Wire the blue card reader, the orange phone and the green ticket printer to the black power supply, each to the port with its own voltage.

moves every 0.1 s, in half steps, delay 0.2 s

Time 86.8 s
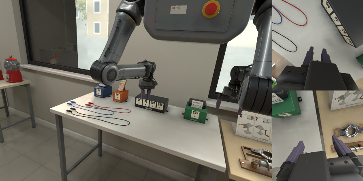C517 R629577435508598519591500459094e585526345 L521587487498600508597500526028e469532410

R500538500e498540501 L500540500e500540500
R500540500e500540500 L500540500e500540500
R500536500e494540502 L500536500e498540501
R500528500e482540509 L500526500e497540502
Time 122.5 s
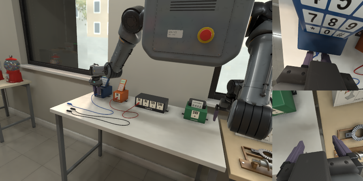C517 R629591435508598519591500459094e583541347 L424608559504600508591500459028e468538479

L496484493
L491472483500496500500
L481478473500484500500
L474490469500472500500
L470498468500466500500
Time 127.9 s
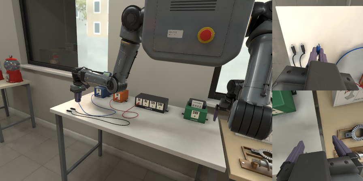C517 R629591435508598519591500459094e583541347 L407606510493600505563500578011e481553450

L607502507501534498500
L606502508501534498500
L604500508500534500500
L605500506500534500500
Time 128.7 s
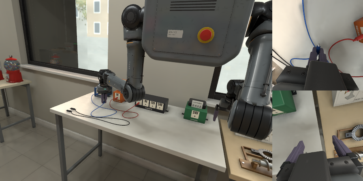C517 R629591435508598519591500459094e583541347 L454606513497600508594500535011e503556431

L604500495501534498500
L604500493501534498500
L603500489501534498500
L602500480500534500500
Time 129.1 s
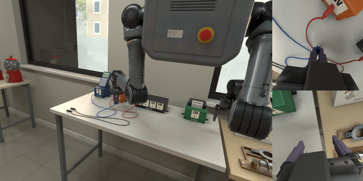C517 R629591435508598519591500459094e583541347 L477606512499600508600500509011e505554421

L601500476500534500500
L598500471501534498500
L596500472499532498500
L588502484498530499500
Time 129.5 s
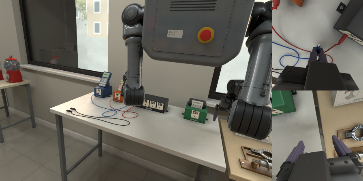C517 R629591435508598519591500459094e583541347 L500606507501600509599501483011e500552411

L577504500500528500500
L556504515501520498500
L537502522501514498500
L524502518500508500500
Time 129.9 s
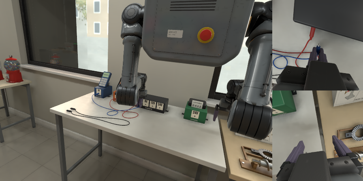C517 R629591435508598519591500459094e583541347 L516607506503600508593500464011e495553413

L515502513500506500500
L508502509
L507500506500502500500
L503500503
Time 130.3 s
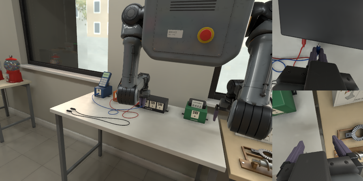C517 R629591435508598519591500459094e583541347 L520608509504600508591500459011e496554417

hold
hold
hold
L508500502
L515500505
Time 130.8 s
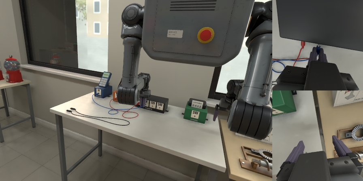C517 R629591435508598519591500459094e583541347 L521608509503600508591500458011e495554418

L515500506
L510500509
L507500512
L506500514
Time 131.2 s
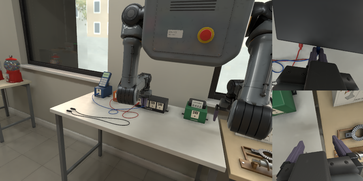C517 R629591435508598519591500459094e583541347 L523608510503600508591500458011e495554420

L508500517
L510500524
L512500529
L514500531
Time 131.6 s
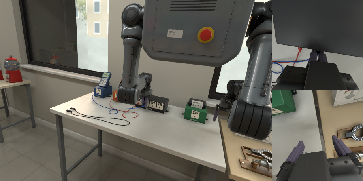C517 R629591434508598519591500459094e583541347 L524607512503600506591500458011e496555424

L514500531
hold
hold
hold
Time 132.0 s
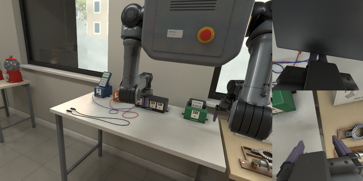C517 R629591434508598519591500459094e583541347 L525608514502600505591500458011e497555426

L508500517
L503500509
L501500504
L500500500
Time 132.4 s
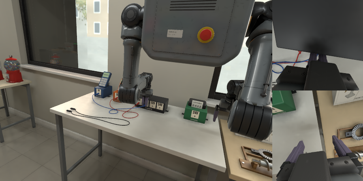C517 R629591434508598519591500459094e583541347 L525608514502600505591500459011e496555425

L498498499
hold
hold
L499498498500500500517
